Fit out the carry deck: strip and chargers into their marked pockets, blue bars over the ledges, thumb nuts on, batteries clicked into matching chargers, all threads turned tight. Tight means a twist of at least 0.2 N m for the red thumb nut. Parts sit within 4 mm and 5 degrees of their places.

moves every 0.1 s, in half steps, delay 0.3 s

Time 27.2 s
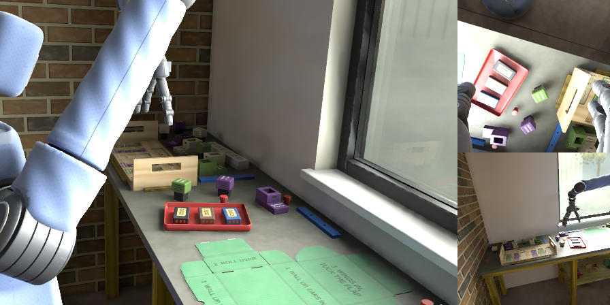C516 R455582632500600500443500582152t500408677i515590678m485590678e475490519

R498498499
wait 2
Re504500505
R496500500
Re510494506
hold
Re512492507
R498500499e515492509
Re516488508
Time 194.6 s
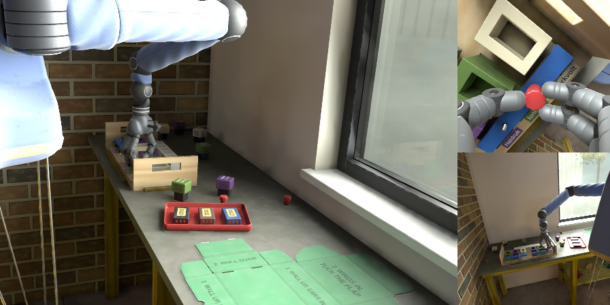C516 R433644698500600499438499422017t500479658i515519660m485518659e503511631

R497498498500596500500e509540489
R497498498498596499500
R497500498498598499500e507532492
R497500498501598498500
R497498498501596498500
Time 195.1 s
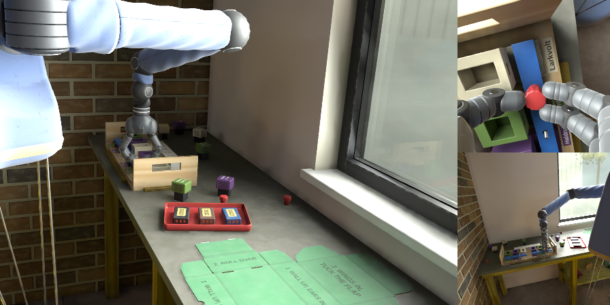C516 R433644698499600500400499490017t500479658i515519660m485518659e506518628

R497498498498594499500
R496500500498592499500e500524496
R496500500498592499500
R496498500498592499500
R496498500498594499500
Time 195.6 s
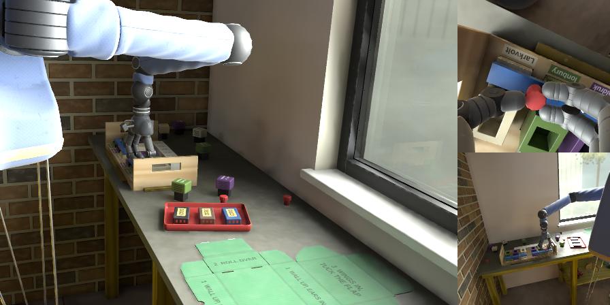C516 R433644697499600500440500580017t500479658i515519660m485518659e508528625

R496500500498590499500e497526498
R496500500498556499500
R497500501500520500500
hold
hold
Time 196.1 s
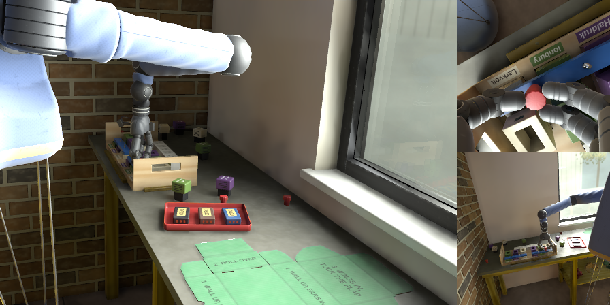C516 R433644697500600500523500597017t500479658i515519660m485518659e508535624

R497496501498498499500t500505498i500495498m500495498e500484504
R498494499498496499500t500501500i500499500m500499500e497476510
R497494501498490499500t500499500i500501500m500501500e497472510
R497496501499480502500t500497500i500503500m500503500e498470508
R497496501500450500500i500503500m500504500
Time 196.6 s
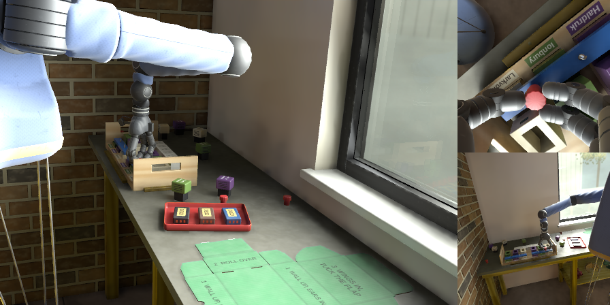C516 R433644697500600501532499595017t500479658i515519660m485518659e508534624

R498496499500420500500
R498498499500408500500e499468506
R499498502500406500500t500499500i500501500m500502500
R497496501500406500500i500501500
R499496502500406500500e494470506
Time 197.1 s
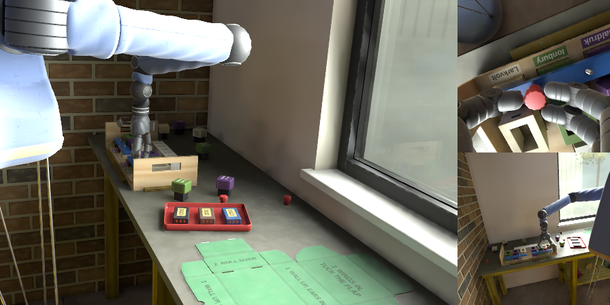C516 R433644697500600500495500600023t500476659i515522660m485521659e507527626

R499498502500406500500m500501501
R496498502500406500500
R496500500500406500500e494468510
R497496501502410501500
R497496501502414501500e496486502
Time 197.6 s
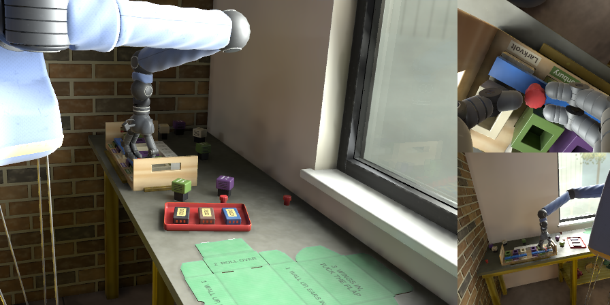C516 R434643697500600500418500557026t500475659i515523660m485523660e505517629

R497496501500414500500
R497500501501410498500
R496498502501404498500
R495496501500402500500
R497498501500402500500e488462509
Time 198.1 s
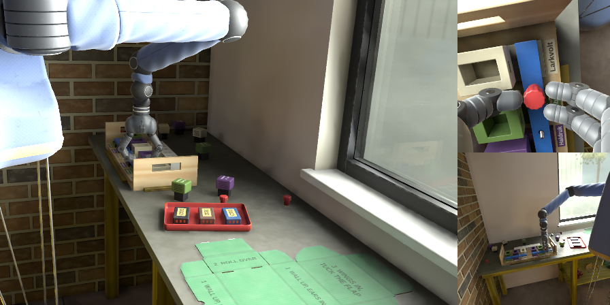C516 R433643697500600500403500475026t500475659i515523660m485524660e503510631

R498498499502402501500
R497496498502402501500
R495498497500402500500e481462512
R496498500500402500500
R496498500500402500500e475460515
